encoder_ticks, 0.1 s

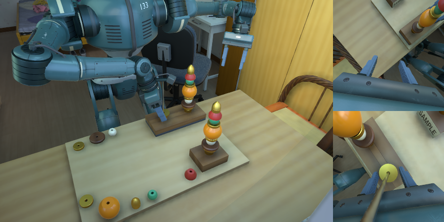R joints 92 21 -108 121 -111 58 37, 336 30 859, 13 32 -94, 94 -35 0, 57. L joints 117 110 -107 133 -80 80 -25, 306 357 969, 27 -32 -91, -77 -64 0, 60. Torso joints 361. Base. Camera 958 -255 1404, -71 34 -62, 44 90 0
3089,2290,818,3430,787,2705,2469,57,3382,3299,834,3561,1142,2961,1758,60,361,0,0,2048

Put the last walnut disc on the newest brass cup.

3132,2293,832,3442,836,2710,2465,57,3390,3294,850,3559,1156,2978,1764,60,352,0,0,2048
